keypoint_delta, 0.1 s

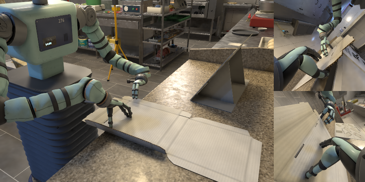R -75 505 727, 22 96 -18, 67 -2 74, 81, tips 11 -12 103, 18 90 104, 4 91 105. L -13 501 911, -11 70 -70, 11 71 69, 44, tips 13 -11 105, 18 -67 105, 3 -68 105. Base. Camera 516, -1 45 89, 100 1 0

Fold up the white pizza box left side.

R499511497505502508497500499t511510502i502499500m499497500 L501489499500498497501504503t500500500i500500500m500500500 B500500500
